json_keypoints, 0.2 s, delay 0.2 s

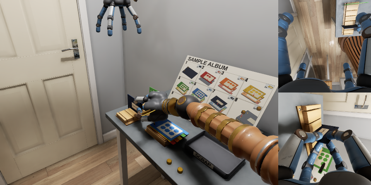R 542 324 82, 1 91 -42, 71 29 64, 22, tips 0 -21 179, 21 0 179, 0 20 179, -20 0 178. L 589 582 392, -1 0 -100, 64 -77 0, 195, tips 0 110 179, 110 0 179, 0 -110 179, -110 0 179. Base. Camera 122 -224 496, 53 72 -45, 80 -60 0
{"right": {"points": [541.0, 215.0, 132.1, 527.5, 318.1, 68.7, 557.2, 330.0, 95.5], "thumb": [0.0, -21.0, 178.7], "index": [20.8, 0.0, 178.7], "middle": [-0.3, 20.3, 179.1], "ring": [-20.3, 0.1, 178.3]}, "left": {"points": [589.8, 582.5, 511.6, 658.3, 499.9, 391.3, 520.0, 664.9, 391.9], "thumb": [0.0, 109.7, 178.8], "index": [109.8, 0.0, 178.8], "middle": [0.0, -109.8, 178.8], "ring": [-109.8, 0.0, 178.8]}, "base": [0.0, 0.0, 0.000]}

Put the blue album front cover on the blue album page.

{"right": {"points": [541.0, 214.7, 132.3, 530.9, 318.9, 71.5, 554.5, 328.4, 92.9], "thumb": [0.0, -16.0, 178.7], "index": [15.8, 0.0, 178.7], "middle": [-0.3, 15.3, 179.1], "ring": [-16.3, 0.1, 179.3]}, "left": {"points": [589.7, 582.5, 511.7, 658.2, 499.8, 391.5, 519.9, 664.9, 391.9]}}
